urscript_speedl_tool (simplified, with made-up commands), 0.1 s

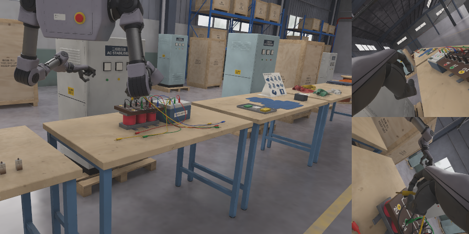R -232 330 1622, -18 87 45, -91 -32 27, 0, tips 14 34 108, 22 55 109, 5 45 62, -12 43 56, -28 41 51. L -534 268 1832, 48 80 37, -59 60 -53, 10, tips 15 -29 108, 22 -64 109, 5 -44 75, -11 -40 66, -27 -37 59. Base. Camera 552, 2 26 97, 100 -7 0

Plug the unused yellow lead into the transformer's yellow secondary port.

right: speedl(in_tool([-0.097, 0.040, 0.057, -0.27, -0.54, -0.57]), a=5)
right: rq_move(254)
right: set_thumb([0.000, 0.000, 0.000])
right: set_index([0.000, 0.000, 0.000])
right: set_middle([0.000, 0.000, 0.000])
right: set_ring([0.000, 0.000, 0.000])
right: set_little([0.000, 0.000, 0.000])
left: speedl(in_tool([0.000, 0.000, 0.000, 0.00, 0.00, 0.00]), a=5)
left: rq_move(228)
left: set_thumb([0.000, 0.000, 0.000])
left: set_index([0.000, 0.000, 0.000])
left: set_middle([0.000, 0.000, 0.000])
left: set_ring([0.000, 0.000, 0.000])
left: set_little([0.000, 0.000, 0.000])
set_base([0.000, 0.000, 0.00])
